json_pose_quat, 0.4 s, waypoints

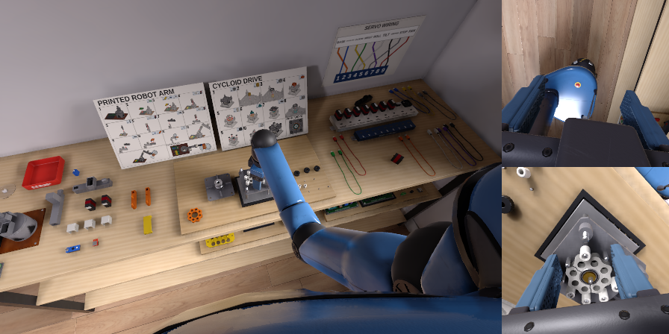R 539 -173 959, 0 0 -100, -76 65 0, 60. L 102 548 1012, 0 1 -100, 100 -8 0, 94. Base. Head -15 57. Camera 98 -18 1758, 53 -14 -84, -26 -97 0
{"right": {"position": [0.539, -0.173, 0.959], "rotation": [0.002, -0.421, 0.907, 0.002], "gripper": 0.060}, "left": {"position": [0.102, 0.548, 1.012], "rotation": [0.003, -0.733, -0.680, -0.003], "gripper": 0.094}, "base": [0.000, 0.000, 0.000], "head": [-0.259, 0.993]}

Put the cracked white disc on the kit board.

{"right": {"position": [0.539, -0.173, 0.956]}, "left": {"position": [0.103, 0.547, 1.012]}, "base": [0.000, -0.001, -0.001]}
